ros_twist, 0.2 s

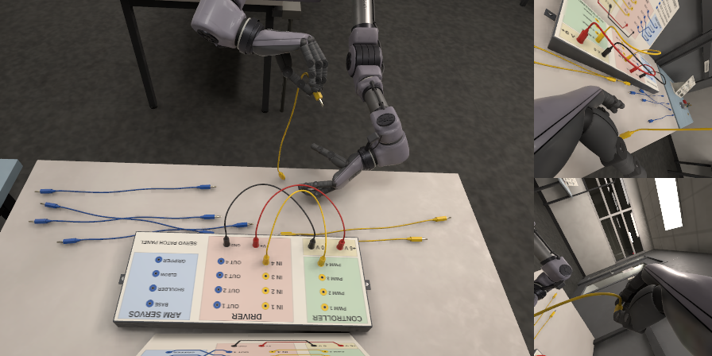R 714 24 390, 51 52 -68, -16 84 52, 4, tips 15 35 124, 21 56 126, 5 53 125, -11 48 122, -29 50 109. L 671 58 88, -37 -92 -15, -84 26 48, 96, tips 15 12 123, 26 -104 125, 5 -106 125, -16 -106 122, -40 -102 103. Base. Camera 1288 -82 839, -61 3 -79, -1 100 4

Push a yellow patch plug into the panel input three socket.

right_twist: {linear: {x: 0.000, y: 0.000, z: 0.000}, angular: {x: 0.00, y: 0.00, z: 0.00}}
right_gripper: {position: 0.000}
right_thumb: {thumb_x: 0.000, thumb_y: 0.000, thumb_z: 0.000}
right_index: {index_x: 0.000, index_y: 0.000, index_z: 0.000}
right_middle: {middle_x: 0.000, middle_y: 0.000, middle_z: 0.000}
right_ring: {ring_x: 0.000, ring_y: 0.000, ring_z: 0.000}
right_little: {little_x: 0.000, little_y: 0.000, little_z: 0.000}
left_twist: {linear: {x: 0.000, y: 0.000, z: 0.000}, angular: {x: 0.00, y: 0.00, z: 0.00}}
left_gripper: {position: 0.096}
left_thumb: {thumb_x: 0.000, thumb_y: 0.000, thumb_z: 0.000}
left_index: {index_x: 0.000, index_y: 0.000, index_z: 0.000}
left_middle: {middle_x: 0.000, middle_y: 0.000, middle_z: 0.000}
left_ring: {ring_x: 0.000, ring_y: 0.000, ring_z: 0.000}
left_little: {little_x: 0.000, little_y: 0.000, little_z: 0.000}
cmd_vel: {linear: {x: 0.000, y: 0.000}, angular: {z: 0.00}}
